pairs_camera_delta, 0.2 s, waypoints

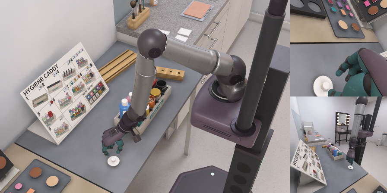R -138 241 1576, -1 71 71, -96 19 -20, 17, tips 15 24 124, 15 69 125, 7 44 74, -10 40 66, -21 40 59. Base. Camera 1357, 0 -71 -71

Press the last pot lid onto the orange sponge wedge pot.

position x=+0 y=+4 z=+3 rotation rx=+0.0 ry=-0.2 rz=+0.2 thumb thumb_x=+0 thumb_y=+0 thumb_z=+0 index index_x=+0 index_y=-1 index_z=+0 middle middle_x=+0 middle_y=+0 middle_z=+0 ring ring_x=+0 ring_y=+0 ring_z=+0 little little_x=+0 little_y=+0 little_z=-1 | base forward=+0 left=+0 turn_left=+0.0
